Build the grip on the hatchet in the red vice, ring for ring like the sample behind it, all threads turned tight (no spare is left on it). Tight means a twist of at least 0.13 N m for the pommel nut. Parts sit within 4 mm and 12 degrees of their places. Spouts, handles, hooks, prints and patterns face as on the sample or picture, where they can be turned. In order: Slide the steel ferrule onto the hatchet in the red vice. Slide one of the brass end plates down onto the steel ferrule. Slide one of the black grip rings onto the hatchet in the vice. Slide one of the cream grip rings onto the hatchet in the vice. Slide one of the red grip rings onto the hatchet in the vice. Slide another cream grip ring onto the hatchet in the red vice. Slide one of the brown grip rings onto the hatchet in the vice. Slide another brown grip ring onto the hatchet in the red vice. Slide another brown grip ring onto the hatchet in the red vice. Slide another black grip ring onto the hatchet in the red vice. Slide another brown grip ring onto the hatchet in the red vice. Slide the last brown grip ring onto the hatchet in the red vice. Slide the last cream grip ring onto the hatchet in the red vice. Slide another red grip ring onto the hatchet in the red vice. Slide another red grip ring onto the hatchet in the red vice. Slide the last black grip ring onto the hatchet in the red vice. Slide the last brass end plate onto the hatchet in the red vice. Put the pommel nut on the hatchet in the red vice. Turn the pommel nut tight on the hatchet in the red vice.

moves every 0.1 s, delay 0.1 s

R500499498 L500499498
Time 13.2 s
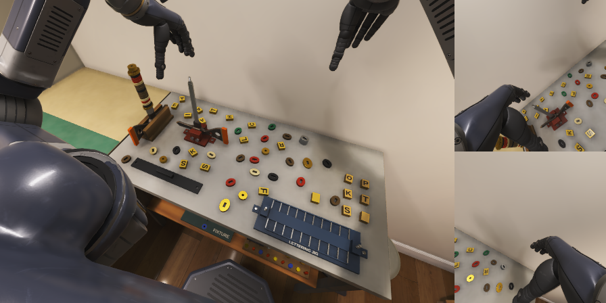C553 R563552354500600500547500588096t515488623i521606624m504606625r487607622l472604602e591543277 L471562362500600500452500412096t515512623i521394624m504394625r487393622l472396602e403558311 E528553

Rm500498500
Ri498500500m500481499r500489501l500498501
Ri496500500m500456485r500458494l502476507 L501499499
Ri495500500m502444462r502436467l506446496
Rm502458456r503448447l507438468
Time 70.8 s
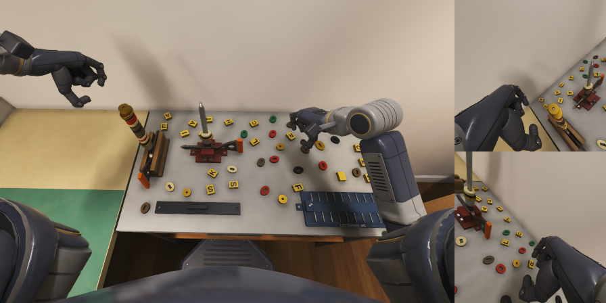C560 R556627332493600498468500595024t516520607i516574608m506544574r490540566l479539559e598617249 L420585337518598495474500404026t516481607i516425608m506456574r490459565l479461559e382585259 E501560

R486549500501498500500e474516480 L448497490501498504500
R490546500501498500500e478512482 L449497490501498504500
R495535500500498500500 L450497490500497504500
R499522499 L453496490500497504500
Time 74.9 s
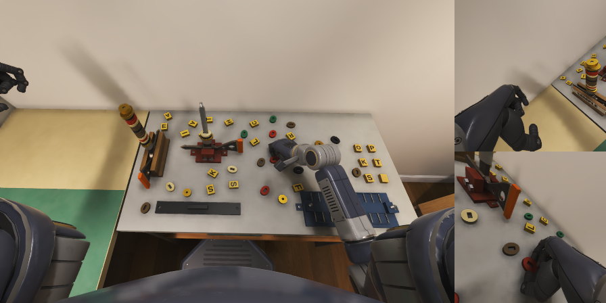C560 R548664332493600497464500593012t517527606i518565607m506544571r490540564l479539557e583626236 L379584330509600498480500402026t516481607i516425608m506456574r490460566l479461559e379581248 E501560

R500487500t501506498i501492497m500500497l500500498
R499476501t500502499i500494498m500500497r500500497l500500498
R498467504500501500500m500500497l500500498
R494464513500502500500i501494498m500500497r500501497l500501498
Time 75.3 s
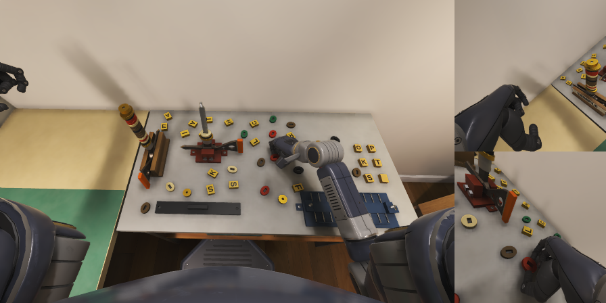C560 R548659332493600497464500593011t517528606i517565608m506544568r490540560l479540555e583625237 L379584330509600498480500402026t516481607i516425608m506456574r490460566l479461559e379581248 E501560

R490464521500503499500m500500497l500501498
R486463527500503500500
R484462531501503500500e519477556
R481461531501504500500m500501499r500501499l500501499e513474557
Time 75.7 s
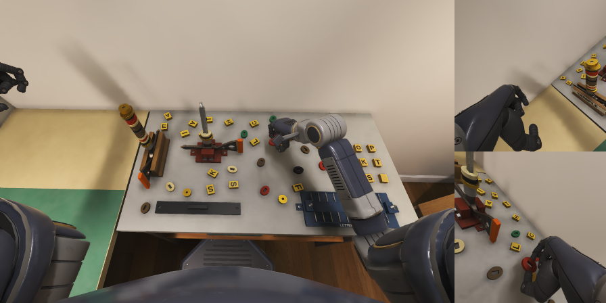C560 R544643341494600497468501595012t517528606i517565608m506544564r490541558l478541552e590621254 L379584330509600499480500402026t516481607i516425608m506456574r490460566l479461559e379581248 E501560

R478459527501504501500e505473554
R474458520500503501500
R471458513500503500500r500501499
R468459504501504500500
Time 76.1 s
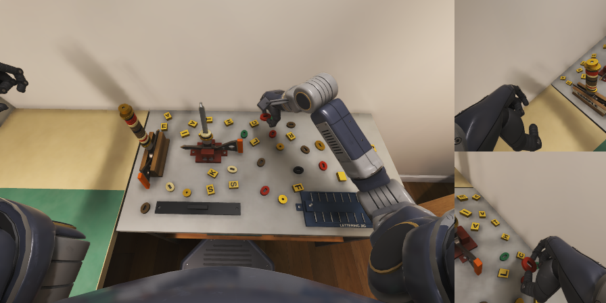C560 R534625353493600498473501596012t517528606i517565608m506545563r490541557l478542551e593609278 L379584330509600498480500402026t516481607i516425608m506456574r490460566l479461559e379581247 E501560

R466460495501504500500
R465462488500503500500
R465464485500503500500r499501500e478475531
R464465483500503500500t500503498e475473530
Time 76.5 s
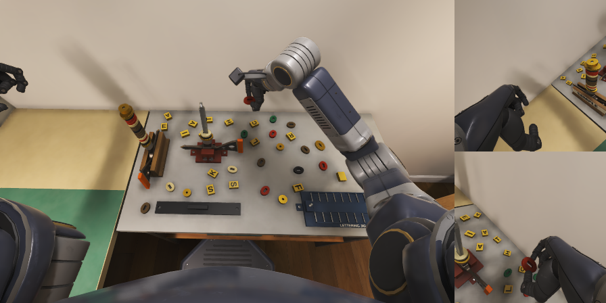C560 R519607352494600498479500598012t517528606i517565608m506545563r490542556l478542551e585599295 L379584330509600498480500402026t516481607i516425608m506456574r490460566l479461559e379581247 E501560

R462467482500503500500e470474528
R459475481500503500500t500504498i501492497e465478523
R458485480500503500500t500505497i502491496e462484517
R466494483500502501500t500503498i501494497m500501499r500500499e469491510
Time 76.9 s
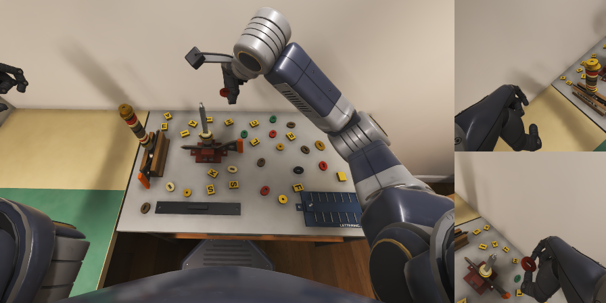C560 R501594345494600499484500599012t517528606i518564608m506545563r489543556l478542551e572588307 L379584330509600498480500402026t516481607i516425608m506456574r490460566l479461559e379581247 E501560

R478500489500502501500t500502499i501495498
R489501494
R496500497
R500500498
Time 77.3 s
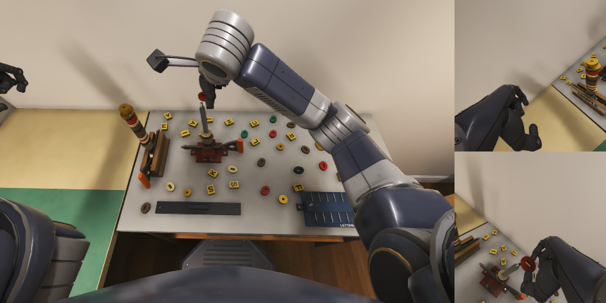C560 R490592340493600499487500599012t517528607i518564608m506546562r490543556l478542551e562585310 L380584330509600498480500402026t516481607i516425608m506456574r490460566l479461559e380581247 E501560

hold
hold
R498501499500499500500
R495503499500498500500
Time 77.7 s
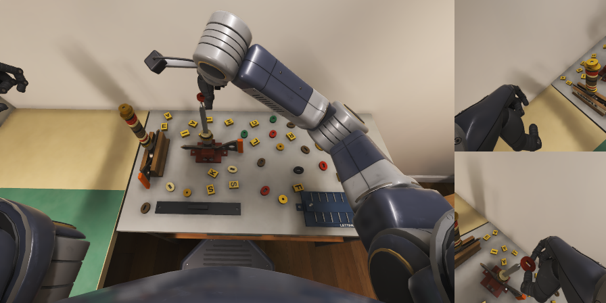C560 R489593340493600499486500599012t517528607i518564608m506546562r490543556l478542551e562585310 L380584330509600499480500402026t516481607i516425608m506456574r490460566l479461559e379581247 E501560

R495504499500497500500
R497503498
R499503498
R500504499501499500500
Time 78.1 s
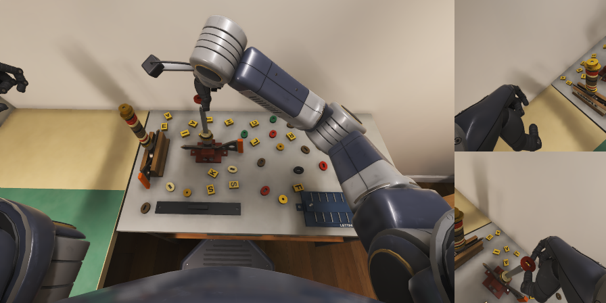C560 R487594340493600499483500599012t517528607i518564608m506546562r490543556l478542551e561586310 L380584330509600498480500402026t516481607i516425608m506456574r490460566l479461559e379581247 E501560

R501506499
R502508499
R501509499
R501509499
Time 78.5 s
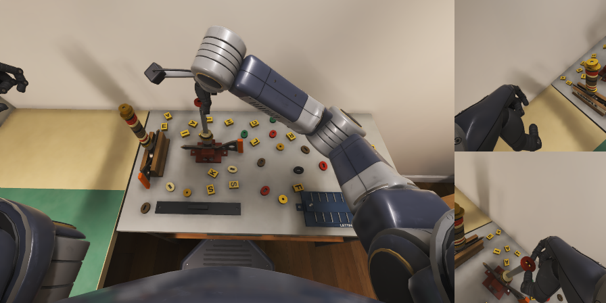C560 R487598340493600499483500598012t517528607i518564608m506546562r490543556l478542551e562588309 L380584330509600498480500402026t516481607i516425608m506456574r490460566l479461559e379581247 E501560

R502508499499500502500
R502507499499500506500
R502509499498500510500
R502510499498500514500e516521484
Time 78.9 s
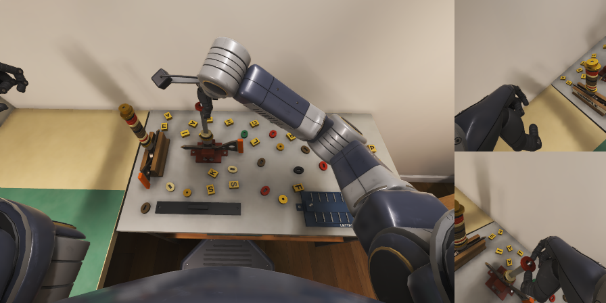C560 R487601340487599498482500598012t517528607i518564608m506546562r490543556l478542551e564592307 L380584330509600498480500402026t516481607i516425608m506456574r490460566l479461559e379581247 E501560

R502512499497500516500
R502513499497500516500
R502520499498500512500
R502528499499500507500t499503498i501494497 L501499499
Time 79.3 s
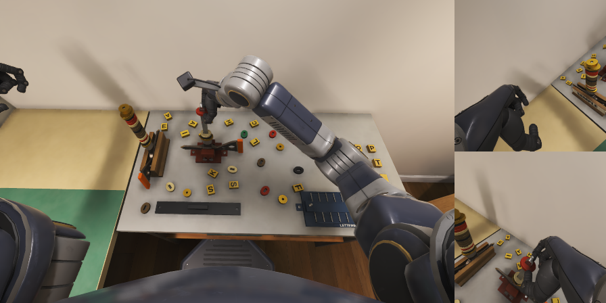C560 R486607340465594494482500598012t518528607i518564608m506546562r490543556l478542551e570603298 L380584330509600499480500402026t516481607i516425608m506456574r490460566l479461559e379581247 E501560

R502536499t499504498i501493497
R501538499t499502498i501494497e505518478
R501534499t498503498e504514482
R502528499e502511484
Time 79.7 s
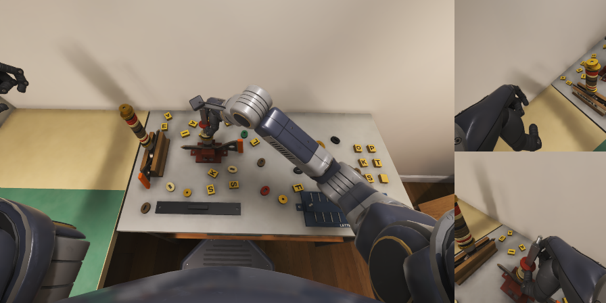C560 R486623340462592493482500598012t518528607i518564608m506546562r490543556l478542551e573613287 L380584330509600498480500402026t516481607i516425608m506456574r490460566l479461559e379581247 E501560

R502519499t499502499i501494498e501508489
R502510499t499503498i501493497e501504494
R502504499t499502499i501494498
Rt499503498
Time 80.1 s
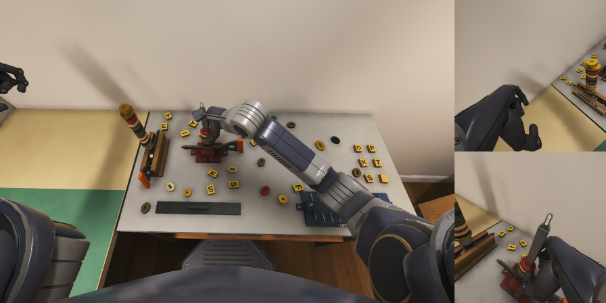C560 R487630340462592493482500598012t517528607i518564608m506546562r490543556l478542551e574616282 L380584330509600498480500402026t516481607i516425608m506456574r490460566l479461559e379581247 E501560

Rt499504498i501493497
Rt499505497i501492496
R501500500t500506497i502491496
Rt500505498i502493497
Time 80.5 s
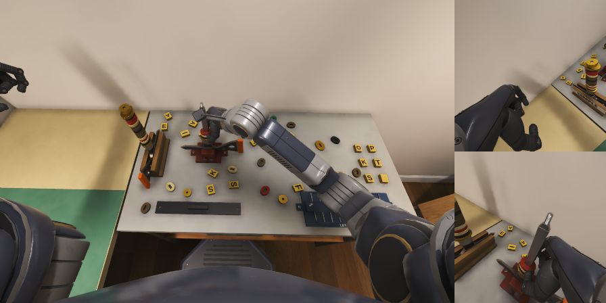C560 R487630340462592493482500598012t517528607i518564608m506546562r490543556l478542551e574616282 L380584330509600499480500402026t516481607i516425608m506456574r490460566l479461559e379581247 E501560

R502500500t500502499i501497499
R505500500t500499500i500501500
R513499501500499500500t499498500i499502500
R520497502500497500500t499496501i499504500
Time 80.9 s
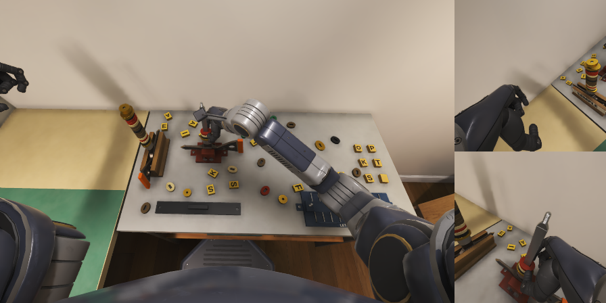C560 R488630340462592493482500598013t518528607i518565608m506546562r490543556l478542551e574616282 L380584330509600498480500402026t516481607i516425608m506456574r490460566l479461559e380581247 E501560

R522495503500492500500t499493500i499508500m500499503r500499502l500499501
R520494503501486499500t500493501i499508500m500498507r501497503l500500503
R517494502501482499500t499496499m500498507r500498506l500499503
R514495501500482499500m500499507r500499504l501498506
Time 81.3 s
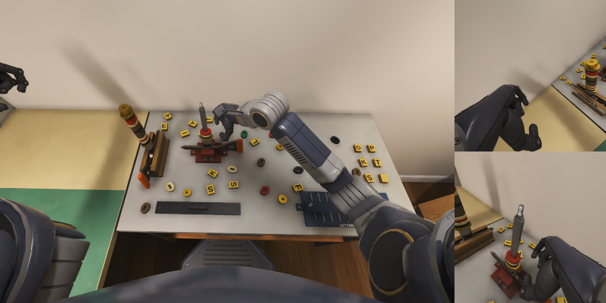C560 R496628341465593488467500594023t517520607i517573608m506544567r490541558l478541553e580616280 L380584330509600499480500402026t516481607i516425608m506456574r490460566l479461559e379581247 E501560

R513497500500482499500t500500499m500500505r500500503e514488508
R512499498501482499500m500500504r500500502l500500503
R512501497502482499500r500500502l500500502
R512503496501482499500r500500502
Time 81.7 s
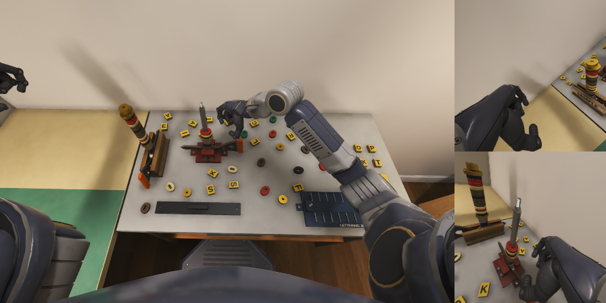C560 R502628341471593480443500582024t517520606i517574608m506543573r490540563l478540558e586611282 L380584330509600498480500402026t516481607i516425608m506456574r490460566l479461559e379581247 E501560

R511504495501482499500r500500502
R511505494501482499500r500500502l501500501
R511505494501482499500r500500502
R511506494502482499500
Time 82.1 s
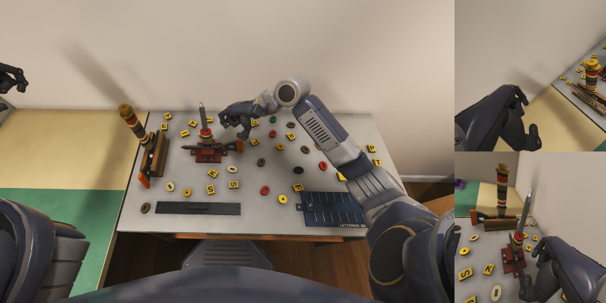C560 R507630339479594474422500563024t517520606i517574608m506543574r490540565l479539559e588609283 L379584330509600499480500402026t516481607i516425608m506456574r490460566l479461559e379581247 E501560

R510506494502482499500
R509506493501482499500e503492507
R507507492501482499500
R506507492502483499500
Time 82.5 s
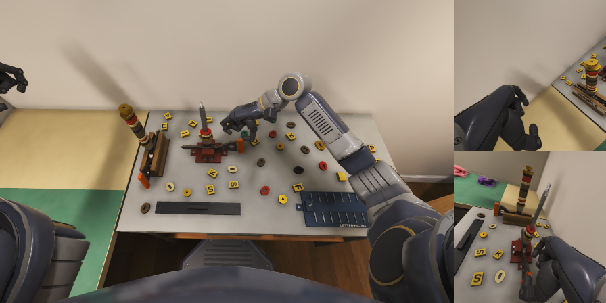C560 R511633336488595472408500539024t517520606i517574608m506543574r490540566l479539560e589607285 L379584330509600499480500402026t516481607i516425608m506456574r490460566l479461559e379581247 E501560

R504506492502483500500
R502506492501482500500
R501506492501482500500
R500506491502482500500
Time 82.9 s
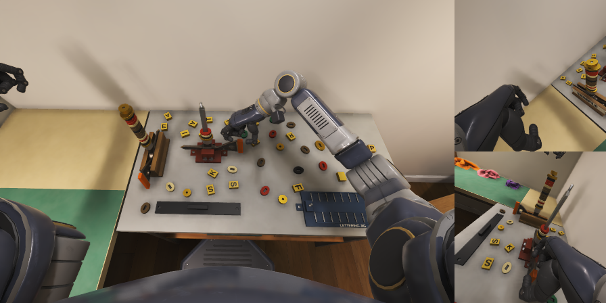C560 R512636333496596472401500513024t517520606i517574608m506543574r490540566l479539560e588605288 L379584330509600499480500402026t516481607i516425608m506456574r490460566l479461559e379581247 E501560

R498507491502482500500
R496507490502482500500
R495506490501482500500e492493511
R494506490501483500500e491492512
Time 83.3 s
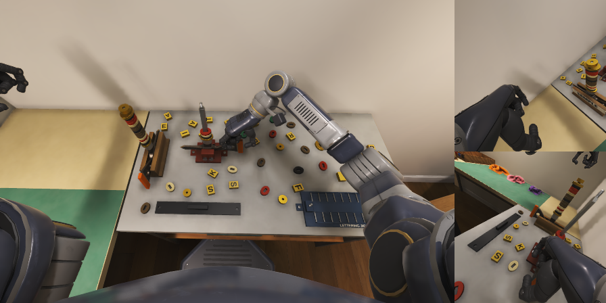C560 R511639329504597475401500485024t517520606i517574608m506543574r490540566l479539560e585603292 L379584330509600498480500402026t516481607i516425608m506456574r490460566l479461559e379581247 E501560

R494507491502483500500
R494507491502482501500
R494507491501482501500
R495508492501482501500
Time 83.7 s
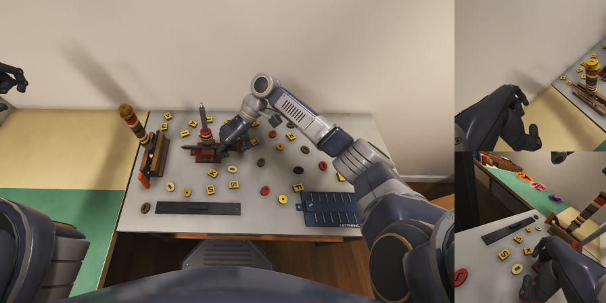C560 R508642326509597478409500459024t517520606i517574608m506543574r490540566l479539560e580601296 L380584330509600499480500402026t516481607i516425608m506456574r490460566l479461559e379581247 E501560

R496509493502482501500
R497510494502483501500
R497511495501483501500
R498511495501482501500
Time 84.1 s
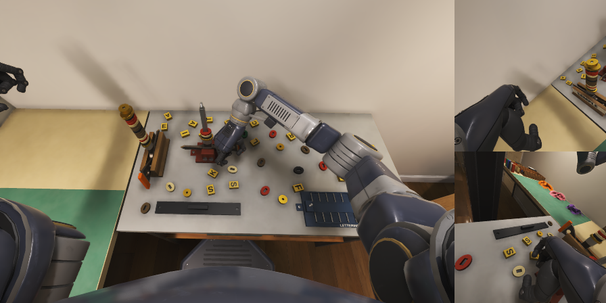C560 R507647323513598484423500436024t517520606i517574608m506543574r490540566l479539560e574599299 L380584330509600498480500402026t516481607i516425608m506456574r490460566l479461559e379581247 E501560

R498511496502482501500
R499511497501483501500e486493508
R500511498501483501500
R501511498501484501500
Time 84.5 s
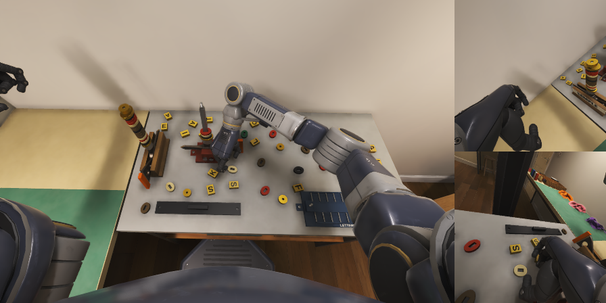C560 R506652322516598489443500418024t517520606i517574608m506543574r490540566l479539560e568597303 L380584330509600499480500402026t516481607i516425608m506456574r490460566l479461559e379581247 E501560

R500508498501489501500
R501505499501493501500
R501502499
R501501499500499500500
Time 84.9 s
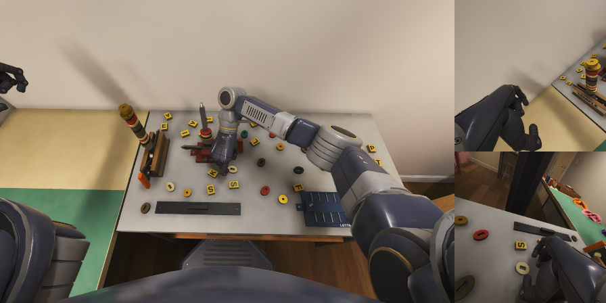C560 R506655322516598493457500410024t517520606i517574608m506543574r490540566l479539560e564596304 L380584330509600498480500402026t516481607i516425608m506456574r490460566l479461559e379581247 E501560

hold
hold
hold
R502504498
R504509497
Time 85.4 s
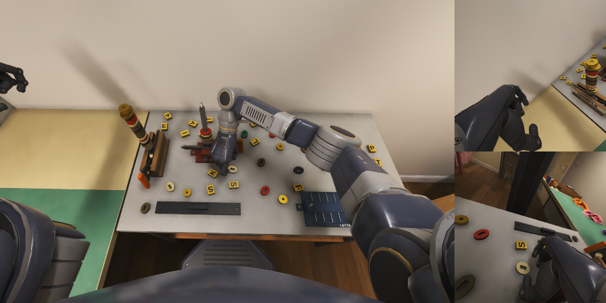C560 R506656322516598493457500410024t517520606i517574608m506543574r490540566l479539560e563596304 L380584330509600498480500402026t516481607i516425608m506456574r490460566l479461559e379581247 E501560

R505515497
R504517497
R503515498
R502510499
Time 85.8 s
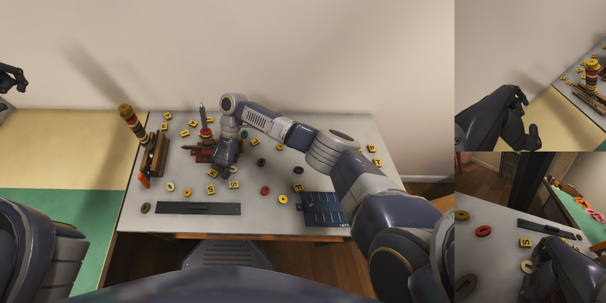C560 R507662321516598492457500410024t517520606i517574608m506543574r490540566l479539560e563599302 L380584330509600498480500402026t516481607i516425608m506456574r490460566l479461559e379581247 E501560

R501505499
hold
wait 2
Rt500504500i500495500
hold
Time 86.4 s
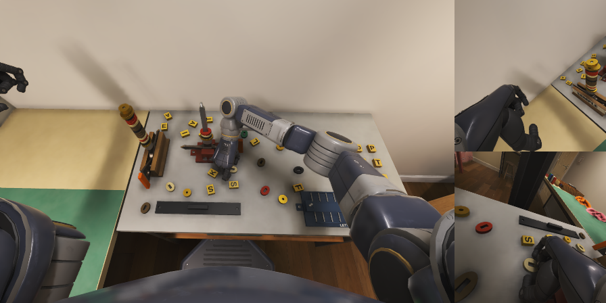C560 R507664322516598493457500410024t517520606i517574607m506543574r490540566l479539560e563599302 L380584330509600499480500402026t516481607i516425608m506456574r490460566l479461559e379581247 E501560

hold
Rt500503500i500495500
hold
Rt500503501i500495501
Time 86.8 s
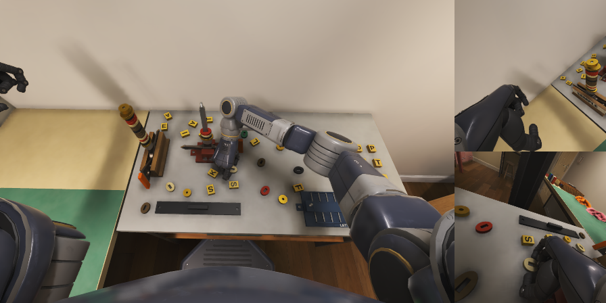C560 R507664322516598493457500410018t517523606i517569607m506543574r490540566l479539560e563599302 L380584330509600498480500402026t516481607i516425608m506456574r490460566l479461559e379581247 E501560

Rt500503501i500496501
Ri500495500
Rt500499500i500499500
Rt500503499i501496498m500500499r500500499l500500499
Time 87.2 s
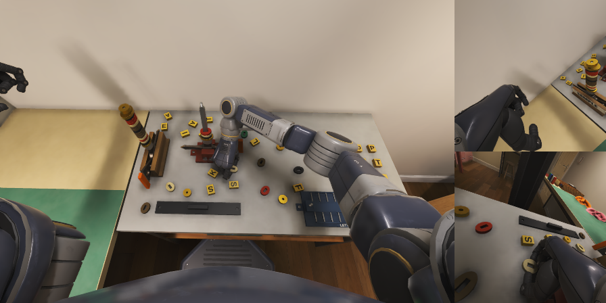C560 R507664322516598493457500410014t517525607i517565608m506543574r490540566l479539560e563599302 L380584330509600499480500402026t516481607i516425608m506456574r490460566l479461559e379581247 E501560

Rt500507497i501493496m500500497r500500497l500500497
Rt501510497i502491496
R501497498m500500497r500500497l501500497
R501492498t500510496i502489495m500500497r500500497l501501498
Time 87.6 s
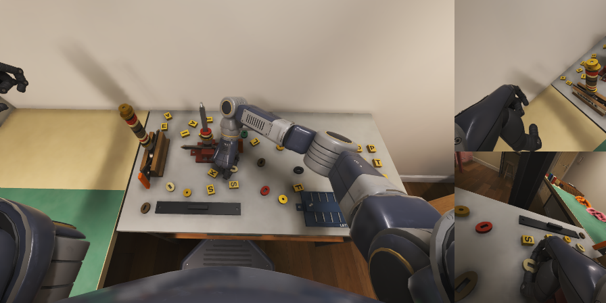C560 R507664322516598493457500410012t518527606i518564608m506543571r490540563l479539557e563599302 L380584330509600498480500402026t516481607i516425608m506456574r490460566l479461559e379581247 E501560

R501484499500503500500t499508497i501490496m500500497l501501498
R500477499500508500500t499504498i501493497m500500497r500500497l500500498e512495501
R499471498500512501500t499503499m500500497l500500498e516495500
R496467497500516500500m500500497r500501497l500500498
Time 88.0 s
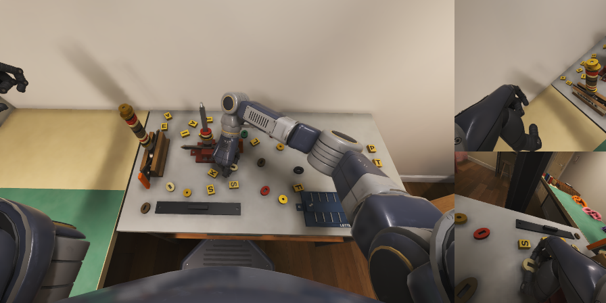C560 R507658321516598492452500412012t518527607i517565608m506543568r490540561l479540555e566598302 L380584330509600498480500402026t516481607i516425608m506456574r490460566l479461559e379581247 E501560

R493465495500518500500m500500497l500501498
R491466493500518500500m500501498r500501498l500501498
R490466493500518500500
R490466493499518500500m500501499r500501499l500501499e510498499
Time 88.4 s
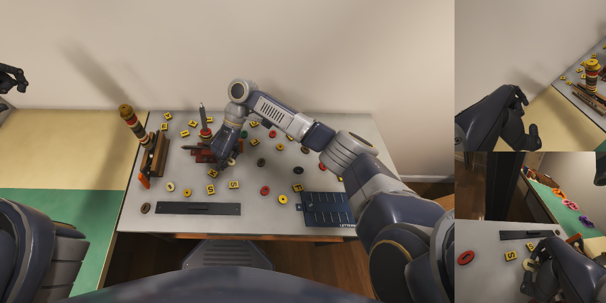C560 R504643319513599489431500427012t518527607i518565608m506544564r490541558l479541552e573598301 L380584330509600498480500402026t516481607i516425608m506456574r490460566l479461559e379581247 E501560

R490466493499518500500e510497499
R490467492500518500500e508497499
R490467492500518500500r499501499e507496500
R490466493500518500500
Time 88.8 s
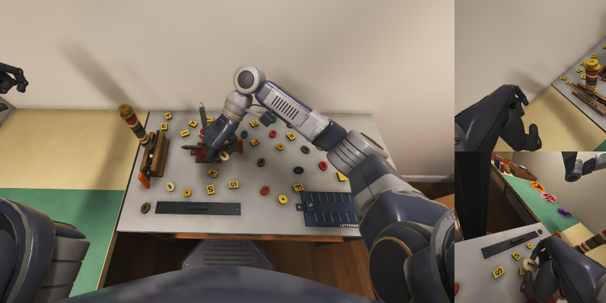C560 R499628316509598485414500449012t518527607i518565608m506545563r490542557l478542551e577597300 L380584330509600498480500402026t516481607i516425608m506456574r490460566l479461559e379581247 E501560

R490466493500519500500
R490466492500519500500
R490467492500518501500
R490467493500518501500
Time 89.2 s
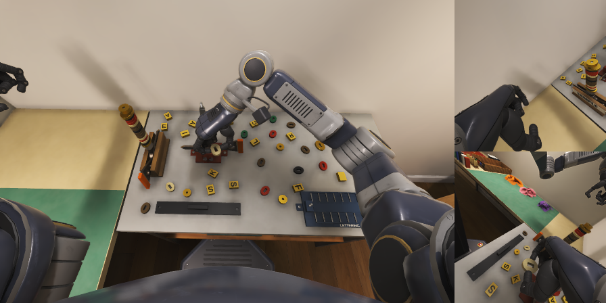C560 R494613314505599484403501475012t518527607i518565608m506545563r490542556l478542551e579595301 L380584330509600498480500402026t516481607i516425608m506456574r490460566l479461559e379581247 E501560

R490469494499518500500
R492472494499518500500e500485508
R493475496500518500500
R495479499500518500500
